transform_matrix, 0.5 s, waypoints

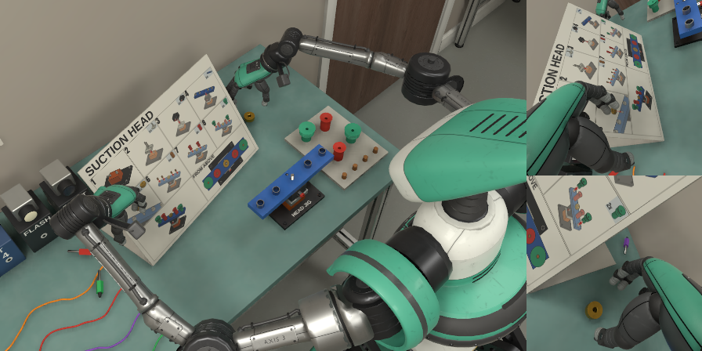R 687 -54 921, -1 1 -100, 67 74 0, 65, tips 15 7 124, 24 86 125, 6 86 125, -10 40 66, -22 40 59. L 521 419 1051, 1 0 -100, -51 86 0, 65, tips 15 -7 125, 24 -87 126, 7 -87 125, -10 -41 66, -21 -39 59. Base. Camera -102 610 2099, 41 -37 -83, -68 -74 -1
right matrix: -0.740 0.672 -0.010 0.687 0.672 0.740 0.009 -0.054 0.013 0.000 -1.000 0.921; gripper: 0.065; thumb: 0.015 0.007 0.124; index: 0.024 0.086 0.125; middle: 0.006 0.086 0.125; ring: -0.010 0.040 0.066; little: -0.022 0.040 0.059
left matrix: -0.859 -0.512 0.006 0.521 -0.512 0.859 0.000 0.419 -0.005 -0.003 -1.000 1.051; gripper: 0.065; thumb: 0.015 -0.007 0.125; index: 0.024 -0.087 0.126; middle: 0.007 -0.087 0.125; ring: -0.010 -0.041 0.066; little: -0.021 -0.039 0.059
base: 0.000 0.000 0.000

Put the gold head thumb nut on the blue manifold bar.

right matrix: -0.744 0.669 -0.005 0.686 0.669 0.744 0.009 -0.051 0.010 0.004 -1.000 0.905; gripper: 0.064; thumb: 0.015 0.008 0.124; index: 0.024 0.085 0.125; middle: 0.006 0.085 0.125; little: -0.021 0.040 0.059
left matrix: -0.859 -0.511 0.006 0.520 -0.511 0.859 -0.001 0.418 -0.005 -0.004 -1.000 1.052; middle: 0.007 -0.086 0.125
base: 0.000 0.000 -0.001
